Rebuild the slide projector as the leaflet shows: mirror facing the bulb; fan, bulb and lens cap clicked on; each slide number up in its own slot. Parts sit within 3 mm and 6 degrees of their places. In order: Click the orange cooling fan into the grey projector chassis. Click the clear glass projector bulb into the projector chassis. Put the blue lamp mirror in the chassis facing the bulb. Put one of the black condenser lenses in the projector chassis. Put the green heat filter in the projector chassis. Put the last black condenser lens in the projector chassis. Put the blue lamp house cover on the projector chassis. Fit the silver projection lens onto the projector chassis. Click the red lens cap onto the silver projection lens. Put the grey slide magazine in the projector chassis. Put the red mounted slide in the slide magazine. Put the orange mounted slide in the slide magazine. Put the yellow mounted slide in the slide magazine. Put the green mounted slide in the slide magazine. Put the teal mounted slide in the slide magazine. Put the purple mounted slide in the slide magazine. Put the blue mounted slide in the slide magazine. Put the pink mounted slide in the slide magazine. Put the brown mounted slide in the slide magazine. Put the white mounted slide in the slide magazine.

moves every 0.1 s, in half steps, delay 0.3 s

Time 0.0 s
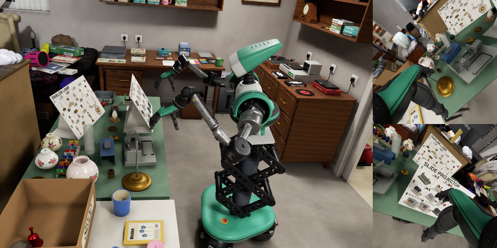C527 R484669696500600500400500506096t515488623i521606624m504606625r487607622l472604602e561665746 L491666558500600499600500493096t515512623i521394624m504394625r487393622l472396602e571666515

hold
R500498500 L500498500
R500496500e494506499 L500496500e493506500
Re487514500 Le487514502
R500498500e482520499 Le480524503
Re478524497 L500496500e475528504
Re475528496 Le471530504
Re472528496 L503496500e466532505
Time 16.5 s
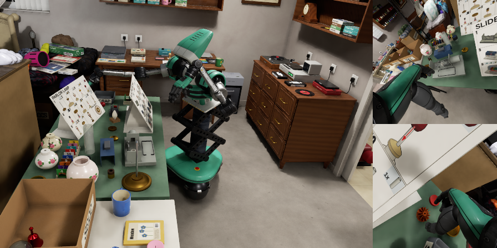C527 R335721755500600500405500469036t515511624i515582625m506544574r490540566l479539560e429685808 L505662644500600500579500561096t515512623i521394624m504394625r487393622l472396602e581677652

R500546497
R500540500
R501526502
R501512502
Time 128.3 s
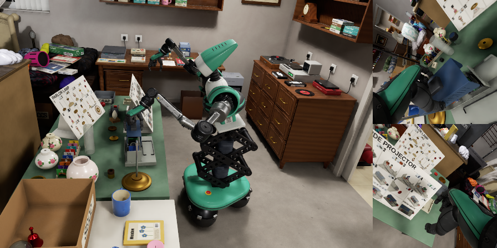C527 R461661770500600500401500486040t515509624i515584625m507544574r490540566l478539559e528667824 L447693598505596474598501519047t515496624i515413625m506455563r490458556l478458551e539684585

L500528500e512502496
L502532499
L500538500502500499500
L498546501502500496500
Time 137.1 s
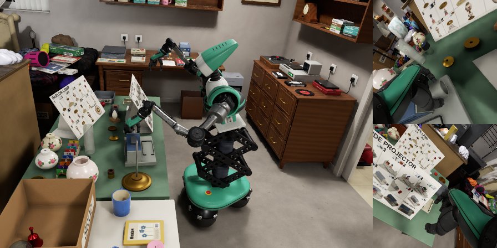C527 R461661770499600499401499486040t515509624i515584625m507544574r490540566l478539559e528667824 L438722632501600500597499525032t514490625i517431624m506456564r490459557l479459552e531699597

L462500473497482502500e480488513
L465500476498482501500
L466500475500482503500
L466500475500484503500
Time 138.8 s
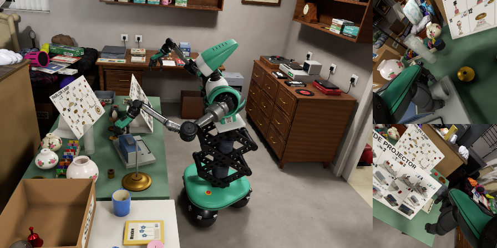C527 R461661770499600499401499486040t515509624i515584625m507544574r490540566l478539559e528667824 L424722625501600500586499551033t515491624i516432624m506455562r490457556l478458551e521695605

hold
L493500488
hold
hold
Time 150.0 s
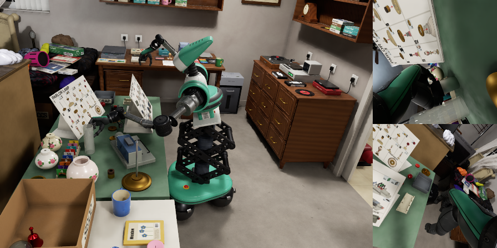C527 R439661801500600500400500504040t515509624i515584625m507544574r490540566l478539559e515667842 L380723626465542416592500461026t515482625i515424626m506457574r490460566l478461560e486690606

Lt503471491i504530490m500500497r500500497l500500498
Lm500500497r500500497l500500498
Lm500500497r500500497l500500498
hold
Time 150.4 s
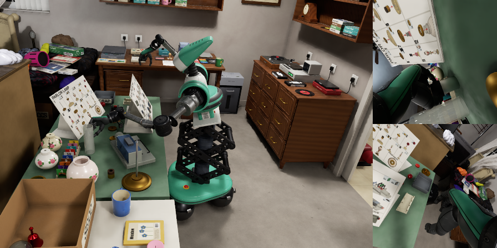C527 R439661801500600500400500504040t515509624i515584625m507544574r490540566l478539559e515667842 L380723626465542416592500461023t515480624i516427626m506456571r490460563l479461556e486690606

Lt502471492m500500497r500499497l500499498
Le493480498
Lm500500497l500499498e489464496
Lm500499498r500499498e488458497
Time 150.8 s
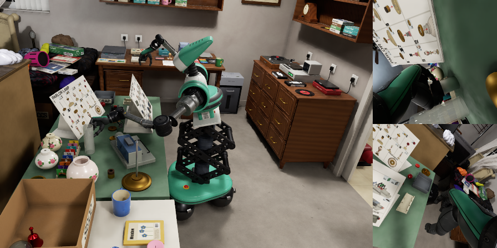C527 R439661801500600500400500504040t515509624i515584625m507544574r490540566l478539559e515667842 L380723626465542416592500461023t515480624i516427625m506456567r490460559l479460554e486690606

Le489460498
L500498500m500499499r499499499l500499499e487460500
Le488462501
Le488462504
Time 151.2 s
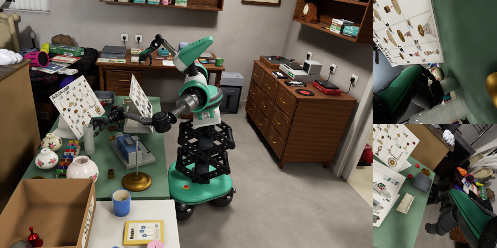C527 R439661801500600500400500504040t515509624i515584625m507544574r490540566l478539559e515667842 L380723626465542416592500461024t515480624i516427625m506456564r490459557l478459552e484682605

Li503529491r500499499e486460505
Le488460507
Le489468506
hold
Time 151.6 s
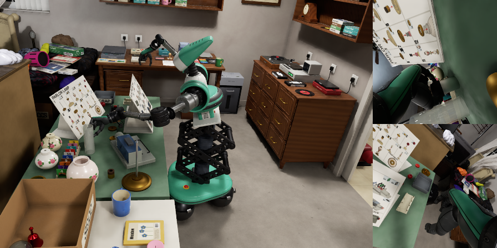C527 R439661801500600500400500504040t515509624i515584625m507544574r490540566l478539559e515667842 L380723626465542416592500461024t515480624i515427625m506455563r490458556l478458551e482674606

hold
hold
hold
hold
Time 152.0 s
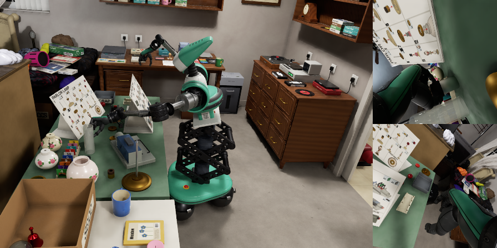C527 R439661801500600500400500504040t515509624i515584625m507544574r490540566l478539559e514667842 L380723626465542416592500461024t515480624i514427625m506455563r490457556l478458551e480669606

L501480502
L501466502499502496500
L504468502498510487500
L507480502498518477500
L508488504497522472500
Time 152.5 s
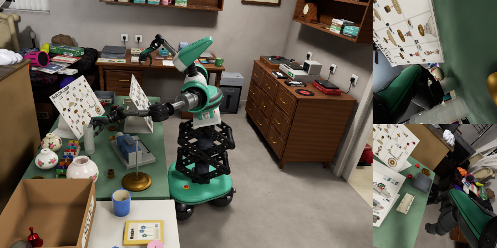C527 R439661801500600500400500504040t515509624i515584625m507544574r490540566l478539559e514667842 L380721626465542416592500461024t515480624i514427625m506455563r490457556l478458551e481668606

L508492504497524472500
L506494505497524472500e512476493
L508496504497524470500e508476497
L506494505498524471500
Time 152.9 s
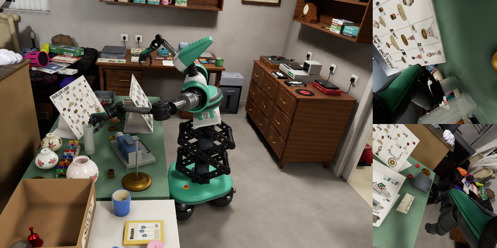C527 R439661801500600500400500504040t515509624i515584625m507544574r490540566l478539559e514667842 L381717626462546420585484450024t515480624i514427625m506455563r490457556l478458551e485665603

L509500506498522471500
L506494505497522472500
L506496505496524471500
L508496507497524470500t501471492r500499500
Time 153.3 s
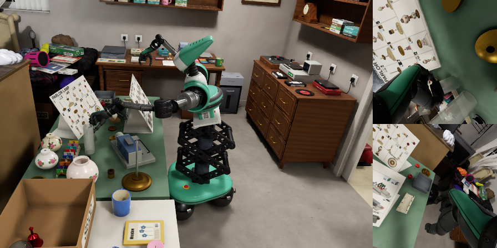C527 R439661801500600500400500504040t515509624i515584625m507544574r490540566l478539559e515666842 L382717628459552426571468438024t515480624i514427625m506455563r490457556l478458551e486662602

L508496507497522470500
L508498507497522472500
L508498507497524472500
L508498507497524470500
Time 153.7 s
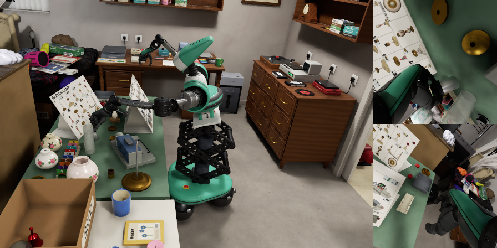C527 R439661801500600500400500504040t515509624i515584625m507544574r490540566l478539559e515666842 L384717629459561432549452427024t515480624i514427625m506455563r490457556l478458551e485659604

L509498508497522470500
L509498508497522472500
L509498508497524472500
L510498510496524471500e473492528
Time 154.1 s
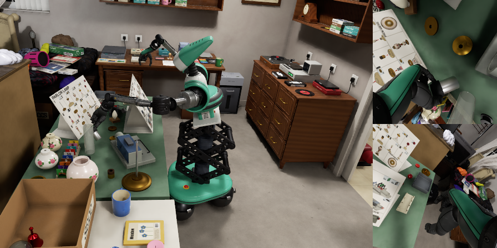C527 R439661801500600500400500504040t515509624i515584625m507544574r490540566l478539559e515666842 L386717631461568437524442422024t515480624i514427625m506455563r490457556l478458551e481658607

L512500513496524471500e473488530
L512498513497522472500
L515498514497522470500t500471492
L518500517497522470500
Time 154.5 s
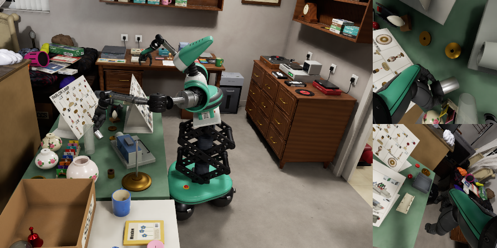C527 R439661801500600500400500504040t515509624i515584625m507544574r490540566l478539559e515667842 L388717633465574442498438422024t515480624i514427625m506455563r490457556l478458551e476656612

L519502518496522471500
L521502522497522472500
L526502525496524471500
L533506528496524471500t504471492
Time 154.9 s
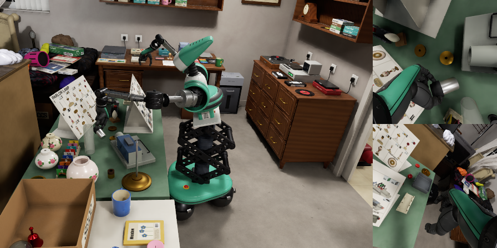C527 R439661801500600500400500504040t515509624i515584625m507544574r490540566l478539559e515667842 L391718636472579446471439426024t513480624i514427625m506455563r490457556l478458551e471657618

L538508531496522471500
L542510533496522471500
L542510533496522471500
L541510532496522471500
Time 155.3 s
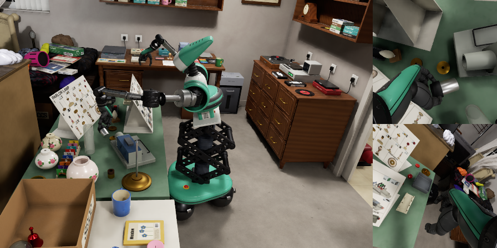C527 R439661801500600500400500504040t515509624i515584625m507544574r490540566l478539559e515667842 L398719642480583448447446435024t512480624i514427625m506455563r490457556l478458551e467658624

L536510528497522472500e485506526
L526508521498518477500e488502527
L516504515497514482500
L510500507
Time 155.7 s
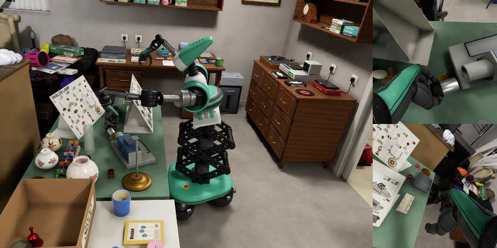C527 R439661801500600500400500504040t515509624i515584625m507544574r490540566l478539559e515667842 L407721649489585448427458447024t513480624i514427625m506455563r490457556l478458551e464659629

hold
L502498499502500499500
L500498500
hold
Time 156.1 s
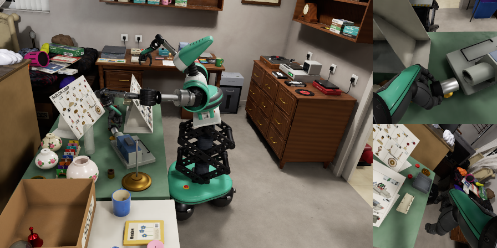C527 R439661801500600500400500504040t515509624i515584625m507544574r490540566l478539559e515666842 L410723652493585447418465454024t513480624i514427625m506455563r490457556l478458551e463660632

hold
Lt505470491i505529491
hold
hold
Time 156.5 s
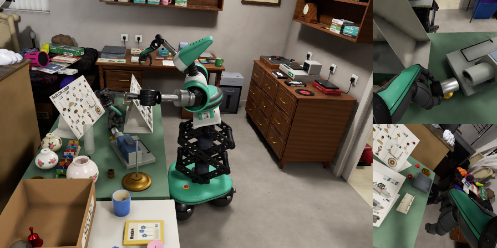C527 R439661801500600500400500504040t515509624i515584625m507544574r490540566l478539559e515666842 L410723652494585448418466454024t513480624i514427625m506455563r490457556l478458551e463660632

L506496488495496496500
L512494473491492494500
L514494469489492496500
L516494471492492496500
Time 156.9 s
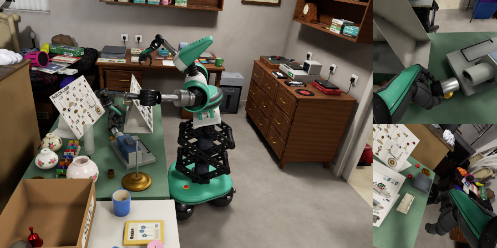C527 R439661801500600500400500504040t515509624i515584625m507544574r490540566l478539559e515666842 L410722651495585447418466453024t514480624i515427625m506455563r490457556l478458551e463660632

L513496478
L511498482
L511498482
L512498479
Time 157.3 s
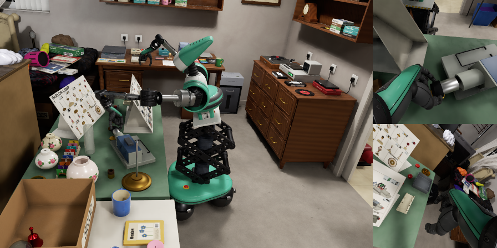C527 R439661801500600500400500504040t515509624i515584625m507544574r490540566l478539559e515666842 L413722644500582442420466451024t514480624i515427625m506455563r490457556l478458551e464660629

L515498474499500498500
L519498468
L520498467e517492472
L519498468e518490474
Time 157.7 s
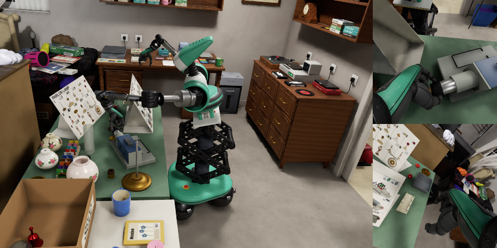C527 R439661801500600500400500504040t515509624i515584625m507544574r490540566l478539559e515666842 L416722640501582442420466451024t514480624i515427625m506455563r490457556l478458551e466660624

L513498478
L509498486
hold
hold
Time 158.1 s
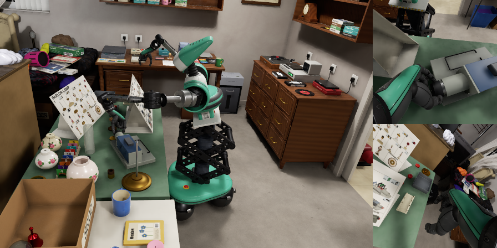C527 R439661801500600500400500504040t515509624i515584625m507544574r490540566l478539559e515667842 L419722634501582442420466451024t514480624i515427625m506455563r490457556l478458551e469658620

L502498499
hold
L502500499t504478494i503522494
Lt501492499i501508499
L500498497t500501500i500499500
Lt500501500i500499500
Lt500501500i500499500
Lt500502500i500499500
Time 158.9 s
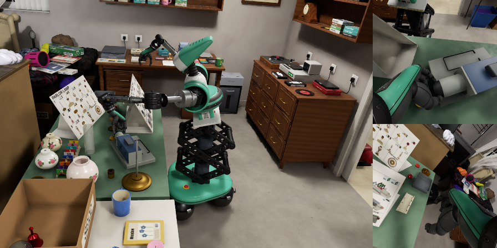C527 R439661801500600500400500504040t515509624i515584625m507544574r490540566l478539559e515667842 L420721633501582442420466451026t513481624i514426625m506455563r490457556l478458551e471658618

Lt501506500i501495500m500500502r500501501l500501501
Lt502508500i501491500m500501505r500501502
Lt502505500i501494500m500500506r500502506l501502505
Li500498500m500500506r500501504l501501504
Lm500500505r500503504
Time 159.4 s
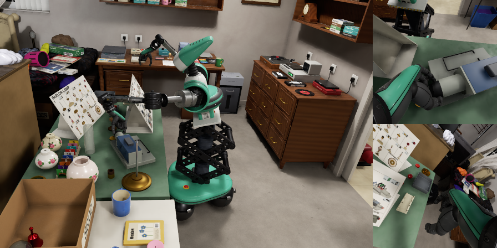C527 R439661801500600500400500504040t515509624i515584625m507544574r490540566l478539559e515667842 L420721632501581442420466451032t513485624i515421626m506455564r490457556l478459551e471658618

Lm500501504r500501505l501501503
Lm500501503
Ll500501502
Ll500500502
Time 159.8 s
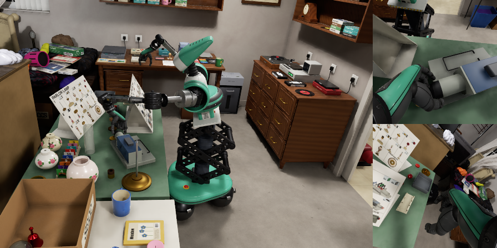C527 R439661801500600500400500504040t515509624i515584625m507544574r490540566l478539559e515667842 L420721632501581442420466451038t515489624i515417626m506456571r490459561l479460556e471658618

Lr500500501
L498496501
L499480508
L500462517
L502448523500494503500
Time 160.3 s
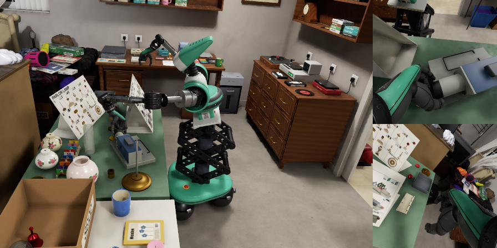C527 R439661801500600500400500504040t515509624i515584625m507544574r490540566l478539559e515667842 L420721632501581442420466451037t515489624i515417626m506457574r490460566l479461559e471658618

L501444522502486506500
L501454514503476508500
L502470506504468509500
L501478502503466510500e515486486
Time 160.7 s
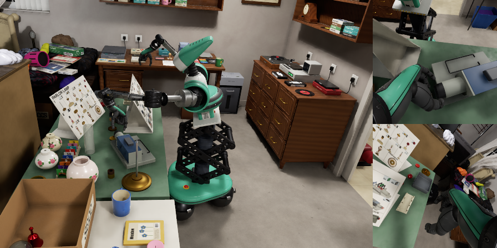C527 R439661801500600500400500504040t515509624i515584625m507544574r490540566l478539559e515667842 L420713636501582442422465449037t515489624i515417626m506457574r490460566l479461560e471656619

L501480502504464512500
L504480502504464512500
L504482499506464511500
L503480500504466512500
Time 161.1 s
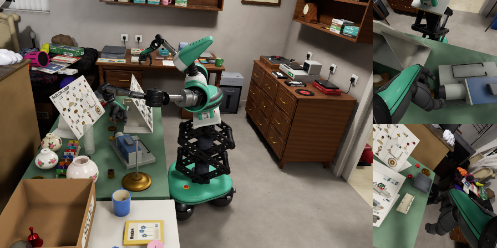C527 R439661801500600500400500504040t515509624i515584625m507544574r490540566l478539559e515666842 L420706638509584446441461430037t515489624i515417626m506457574r490460566l479461560e474653616

L503480500504464512500
L503478500504464512500
L504476499506466511500
L504476499506466511500
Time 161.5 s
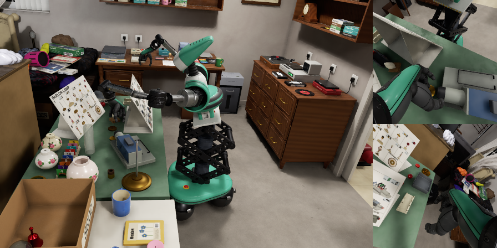C527 R439661801500600500400500504040t515509624i515584625m507544574r490540566l478539559e515666842 L421702638515586452465459416037t515489624i515417626m506457574r490460566l479461560e478652611

L504476499504464512500e529492476
Re497504500 L507472500504464512500e530490477
L507470500504464512500
L507470500504464509500
